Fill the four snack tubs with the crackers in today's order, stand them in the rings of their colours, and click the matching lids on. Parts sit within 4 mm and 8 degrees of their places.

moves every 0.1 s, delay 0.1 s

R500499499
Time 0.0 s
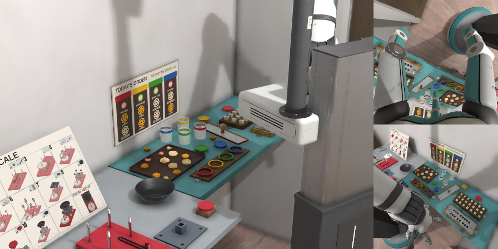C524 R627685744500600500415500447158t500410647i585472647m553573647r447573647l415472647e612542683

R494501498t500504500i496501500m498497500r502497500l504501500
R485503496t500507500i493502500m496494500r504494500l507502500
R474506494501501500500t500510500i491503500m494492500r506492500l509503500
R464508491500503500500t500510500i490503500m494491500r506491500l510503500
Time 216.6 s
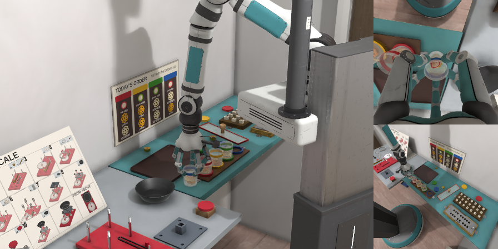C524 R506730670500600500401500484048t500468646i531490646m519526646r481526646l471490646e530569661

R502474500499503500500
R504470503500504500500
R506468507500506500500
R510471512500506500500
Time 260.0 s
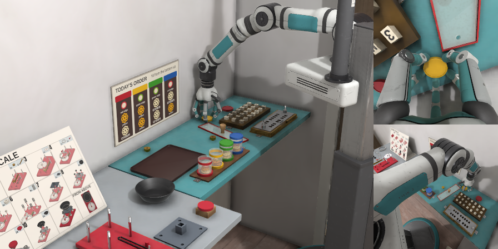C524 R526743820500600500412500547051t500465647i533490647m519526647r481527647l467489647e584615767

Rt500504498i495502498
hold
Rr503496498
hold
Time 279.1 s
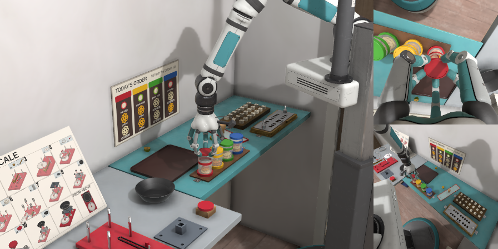C524 R520721688500600500404500473049t500469646i531490646m520527646r480527646l470490646e573572696

R501509500
R501508500
R501506501
R501503501
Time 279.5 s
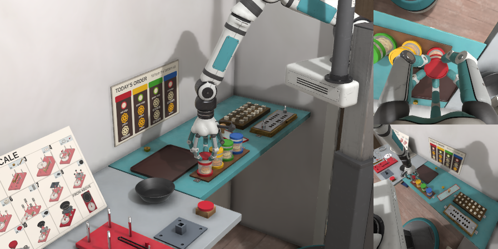C524 R520725688500600500404500473049t500469646i531490646m520527646r480527646l470490646e572574695

R501502500
R501502500
R501502500
R501504500
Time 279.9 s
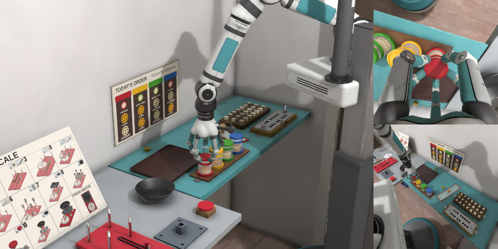C524 R520726688500600500404500473049t500469646i531490646m520527646r481527646l470490646e571576695

R501506500
R501508500
R502510500
R502512500t500510497i485505494
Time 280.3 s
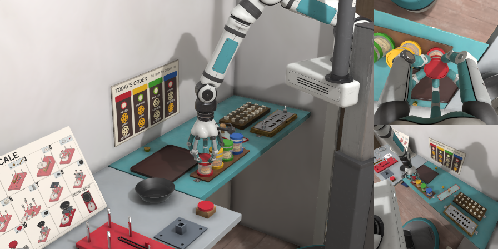C524 R519727688500600500404500473049t500469646i531490646m520527646r481526646l470490645e571576695

R502512500
R502511500
R502508500
R503504500
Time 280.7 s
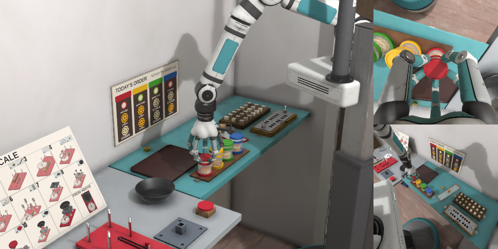C524 R519727688500600500404500473049t500468646i531489646m519526646r480526645l470490645e571577695

R503502500
R502500500
R502499501
hold
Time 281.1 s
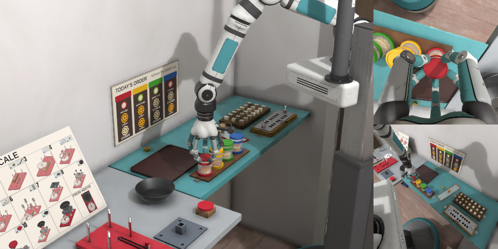C524 R519727688500600500404500472049t500468646i531490646m519527646r480526646l470490645e571576695

Rt500510496m491488494
R502500500
Rt500508497i489504496m493490496r507491496l511504496
Rt500503499i496501499m498497499r503497499l504501499
Rt500499500i501500500m501500500r500501500l499500500
Rm500501500
Rt500499500m500501500r499500500l499500500
Rt500499500i501500500m500501500r499500500
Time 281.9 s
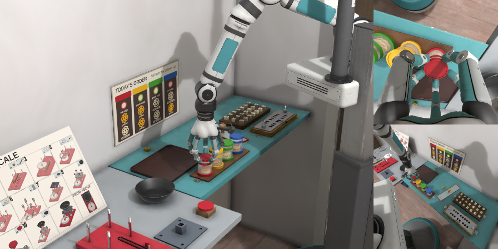C524 R520727688500600500404500473053t500467647i532489646m521529646r479528646l468490646e571576695

Rt500497500i503499500m502502500r498502500l497499500
Rt500494500i506498500m504505500r496505500l494498500
Rm503504500r497505500l494498500
Rt500496500i503499500m502502500r499503500l496499501
hold
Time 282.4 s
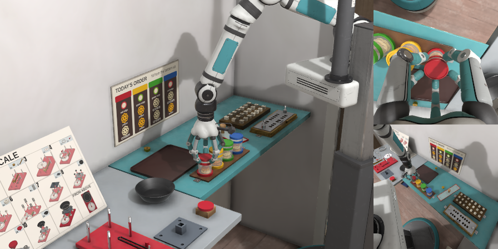C524 R520727688500600500404500473063t500461647i538488646m524533646r476532646l463488646e571576695

hold
R501489500
R501477500
R501465500
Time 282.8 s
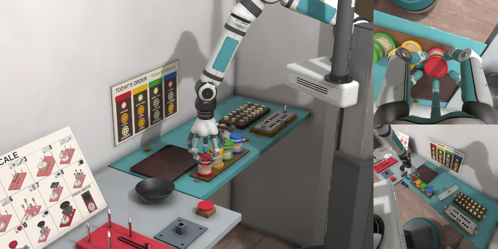C524 R519724688500600500404500473064t500460647i538488646m524533647r476533646l462488647e572575695

R502460500
R501464500
R501475500
R501487500
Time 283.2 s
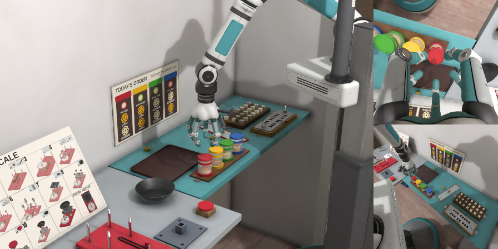C524 R520708688500600500404500473064t500460647i538488646m524533647r476533646l462488647e580562697

hold
R501499500
hold
hold
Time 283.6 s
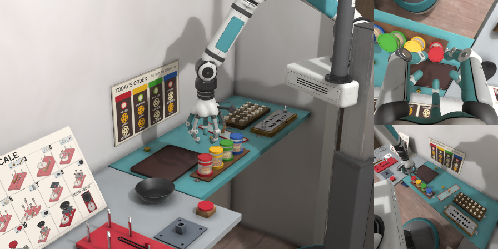C524 R520707688500600500404500473064t500460647i538488646m524533647r476533646l462488647e580562697

hold
hold
hold
hold
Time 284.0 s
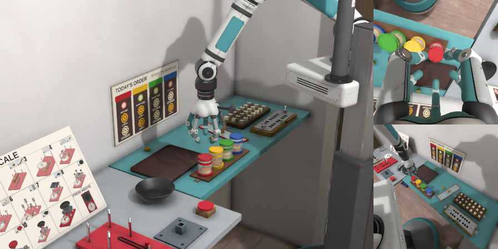C524 R520707688500600500404500473064t500460647i538488646m524533647r476533646l462488647e580562697

hold
hold
hold
hold
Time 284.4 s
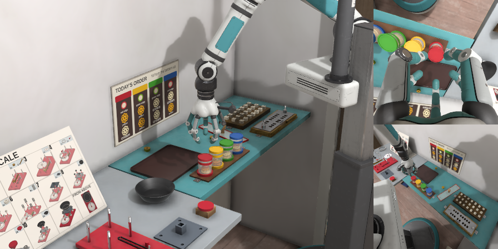C524 R520707688500600500404500473064t500460647i538488646m524533647r476533646l462488647e580562697

done
